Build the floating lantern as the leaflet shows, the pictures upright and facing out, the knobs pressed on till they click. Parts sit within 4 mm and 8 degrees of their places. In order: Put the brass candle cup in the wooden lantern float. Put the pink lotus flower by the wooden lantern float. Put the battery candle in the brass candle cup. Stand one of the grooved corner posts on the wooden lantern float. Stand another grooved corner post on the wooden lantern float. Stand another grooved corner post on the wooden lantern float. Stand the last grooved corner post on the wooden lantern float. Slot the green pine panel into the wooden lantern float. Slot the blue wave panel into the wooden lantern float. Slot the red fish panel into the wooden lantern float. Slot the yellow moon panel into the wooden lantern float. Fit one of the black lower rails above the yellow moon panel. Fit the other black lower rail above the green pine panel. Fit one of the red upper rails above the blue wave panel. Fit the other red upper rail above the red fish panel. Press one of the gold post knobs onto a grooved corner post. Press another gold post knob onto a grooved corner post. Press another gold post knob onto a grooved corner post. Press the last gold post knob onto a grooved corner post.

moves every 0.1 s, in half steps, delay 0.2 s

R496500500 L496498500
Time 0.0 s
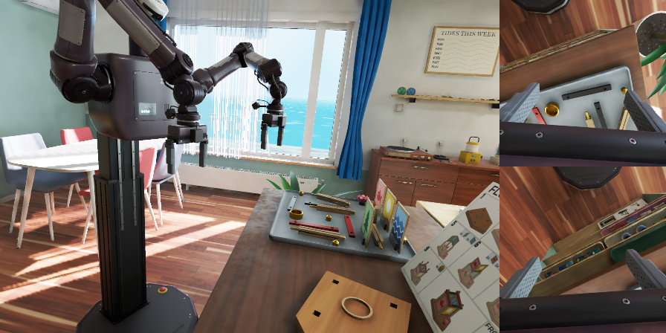C515 R458560452500600500559500581110e401440431 L526552527500600500559500581110e491460590

hold
R498500499
Re512496499 L498500499e507492495
Re517490497 Le510486494
Re521488497 Le510484494
Re523488498 Le512482494
Re526486497 Le512480493
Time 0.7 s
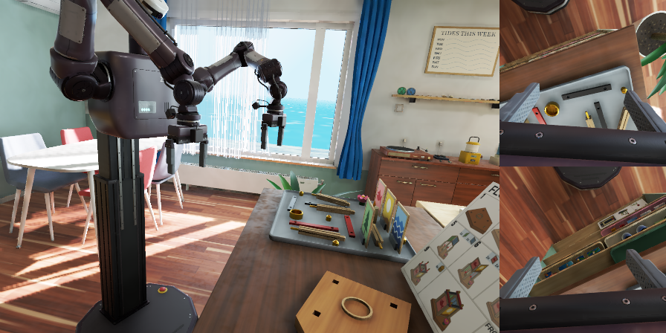C515 R458560452500600500559500581110e403439430 L526552527500600500558500581110e492459590

Re529484496 Le513476491
Re530484497 Le513474491
Re530484497 Le516474490
Re530484497 Le517474488
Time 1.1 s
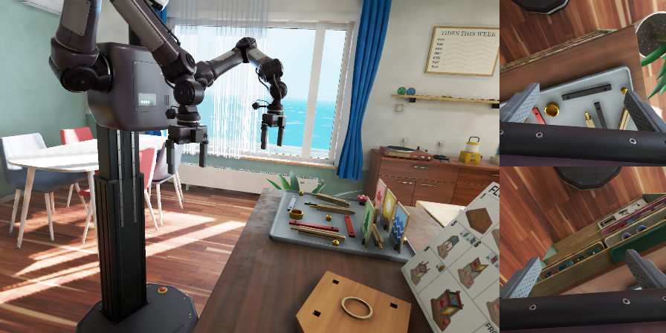C515 R458560452500600500559500581110e409434430 L526552527500600500558500581110e494453589

Re530486497 Le515472487
Re530486497 Le515474487
Re530486497 Le515474487
Re530488497 Le516474485
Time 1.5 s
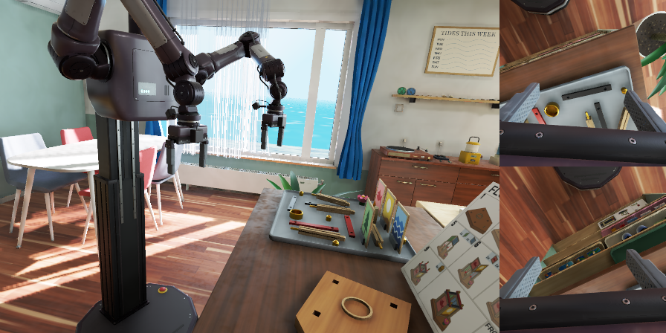C515 R458560452500600500559500581110e414431429 L526553527500600500559500581110e497449587

Re529488499 Le517472484
Re528488498 Le517472484
Re528490498 Le517474484
Re525490499 Le515476483
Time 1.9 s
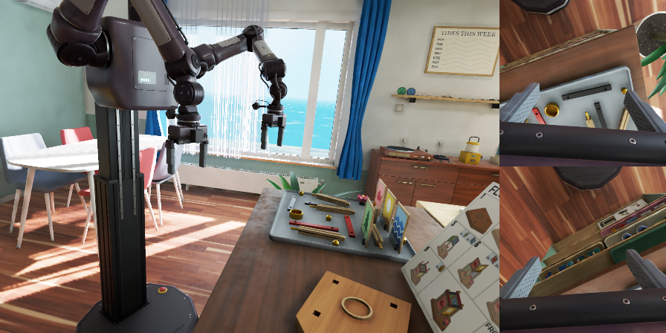C515 R458560452500600500559500581110e422427428 L526553527500600500559500581110e500441584

Re521492499 L496496500e511480486
Re516494499 Le511484487
R496496500e512496499 Le510488489
Re510498498 Le507490490
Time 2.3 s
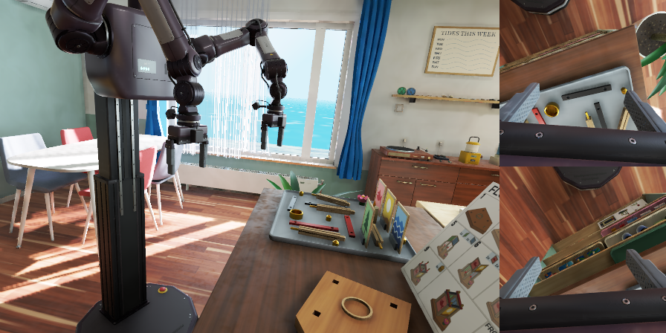C515 R458560452500600500559500581110e425426428 L526552527500600500559500581110e502437582

hold
hold
hold
hold
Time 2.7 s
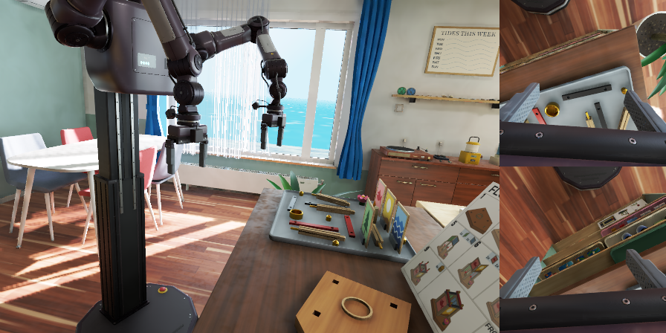C515 R458560452500600500559500581110e427425428 L526552527500600500559500581110e504435581

hold
L497496501
L498496504
L500494509501500498500
L504492515
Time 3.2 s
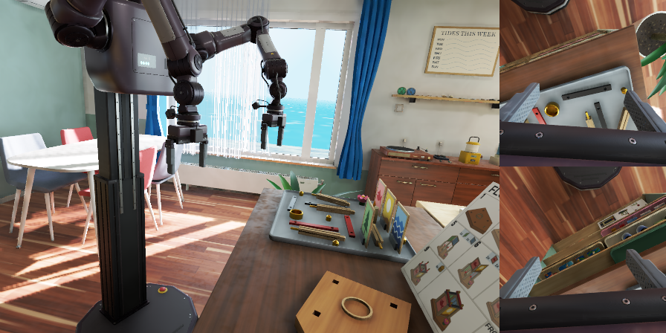C515 R458560452500600500559500581110e427425428 L526552528500600500559500581110e503435582

L508492521502500496500e497494507
L509490528502502496500e493490510
L507490532502502496500e490492515
L507488537502502496500e486494520
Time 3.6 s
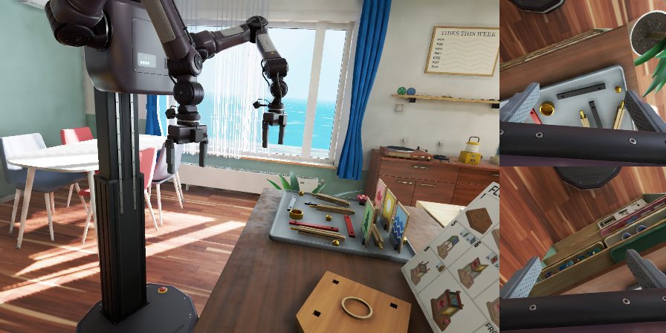C515 R458560452500600500559500581110e427425428 L528551532502600501559498581110e502435584

L505488540503502495500
L503488544
L503490546504504497500
L498494546
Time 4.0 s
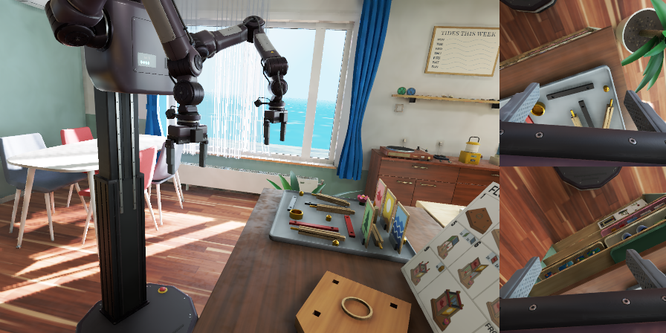C515 R458560452500600500559500581110e427425428 L530549540504600502560496580110e499433590

L493496543501506498500
L487498540500508500500
L482502538500508500500e477512533
L476506531499510502500e478522536
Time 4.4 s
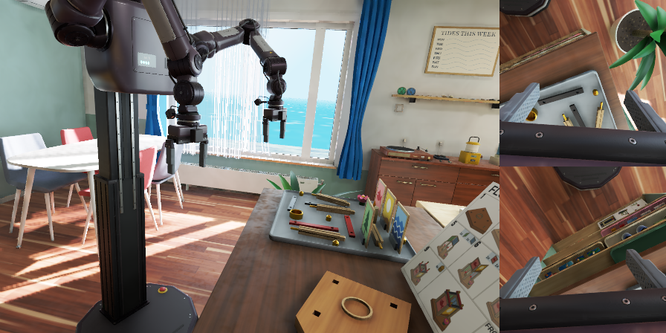C515 R458560452500600500559500581110e427425428 L530548550506600503563495577110e493435598

L471510524496512503500e479528534
L468514516496514505500e482534533
L462516506496518505500e485542531
L458518495495520506500e486544529
